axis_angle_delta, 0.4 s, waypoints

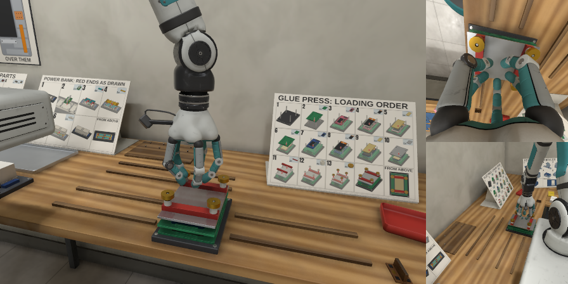R 263 -340 119, 0 0 -100, 73 -68 0, 34, tips 0 -25 147, 23 -7 146, 15 20 147, -15 21 147, -24 -8 146. Base. Camera -199 -474 361, 93 19 -32, 21 -98 4

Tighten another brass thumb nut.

position: -1.9 1.6 0.0; rotation: 0.00 0.01 1.00 46.7; gripper: 3.4; thumb: 0.0 0.1 0.0; index: 0.0 0.0 0.0; middle: 0.0 -0.1 0.0; ring: 0.0 0.0 0.0; little: 0.0 0.0 0.0
base: 0.0 0.0 0.0
